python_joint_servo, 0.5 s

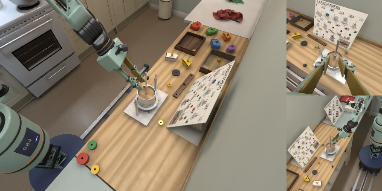R joints -33 32 127 -104 23 -38, 718 296 1012, 56 -9 -82, -17 -99 0, 40. Torso joints 161. Base. Camera 788 -196 1626, -6 55 -83, 100 6 -3
arm.servo_j([-0.580, 0.566, 2.208, -1.808, 0.407, -0.659])
arm.gripper.move(0.040)
torso.move(0.161)
base.move(0.000, 0.000, 0.000)

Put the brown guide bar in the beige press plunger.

arm.servo_j([-0.747, 0.663, 2.018, -1.362, 0.644, -0.487])
arm.gripper.move(0.051)
